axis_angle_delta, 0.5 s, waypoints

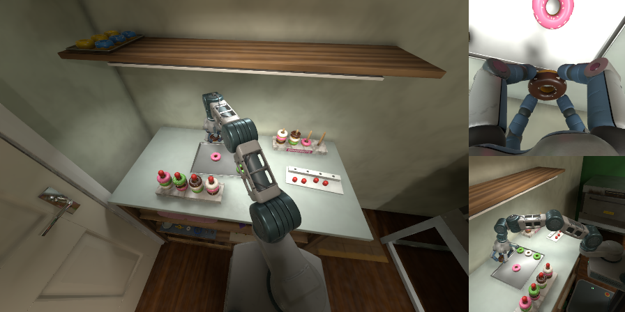R 692 384 93, 19 8 -98, 43 89 16, 51, tips 0 -34 157, 34 0 157, 0 36 157, -35 0 157. Base. Camera 18 173 707, 66 9 -75, 14 -99 0

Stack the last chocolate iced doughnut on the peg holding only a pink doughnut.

position: 5.8 -18.2 5.2; rotation: -0.17 -0.02 -0.99 6.9; gripper: 3.6; thumb: 0.0 0.6 -0.1; index: -0.8 0.0 -0.2; middle: 0.0 -1.0 -0.3; ring: 0.8 0.0 -0.2
